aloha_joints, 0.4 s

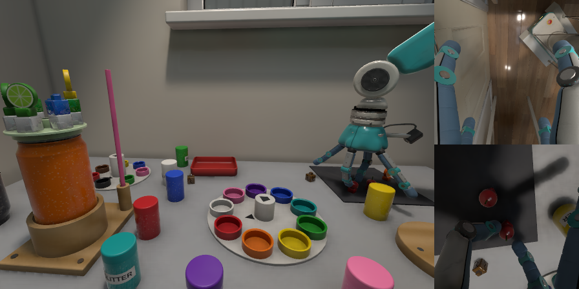R joints 62 120 -97 120 97 -50 -69, 242 -566 35, 0 0 -100, 21 98 0, 23, tips 0 -18 123, 96 0 108, 0 18 123, -94 0 111. L joints 96 71 -52 107 -64 113 -25, 388 266 340, 0 0 -100, 0 -100 0, 126, tips 0 73 123, 73 0 123, 0 -73 123, -73 0 123. Torso joints 395. Base. Head -42 16. Camera 146 -62 234, 71 -64 -28, -67 -74 0
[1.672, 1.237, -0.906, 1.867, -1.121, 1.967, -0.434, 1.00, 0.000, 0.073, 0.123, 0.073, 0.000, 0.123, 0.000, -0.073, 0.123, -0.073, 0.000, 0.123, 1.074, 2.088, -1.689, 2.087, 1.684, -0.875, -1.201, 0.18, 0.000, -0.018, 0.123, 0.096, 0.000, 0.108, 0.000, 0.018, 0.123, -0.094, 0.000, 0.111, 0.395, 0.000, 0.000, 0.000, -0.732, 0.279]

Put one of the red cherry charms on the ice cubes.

[1.673, 1.237, -0.907, 1.866, -1.121, 1.967, -0.434, 1.00, 0.000, 0.073, 0.123, 0.073, 0.000, 0.123, 0.000, -0.073, 0.123, -0.073, 0.000, 0.123, 1.061, 2.074, -1.700, 2.079, 1.681, -0.846, -1.160, 0.01, 0.000, -0.006, 0.118, 0.094, 0.000, 0.110, 0.000, 0.002, 0.116, -0.094, 0.000, 0.110, 0.395, 0.000, 0.000, -0.001, -0.731, 0.279]
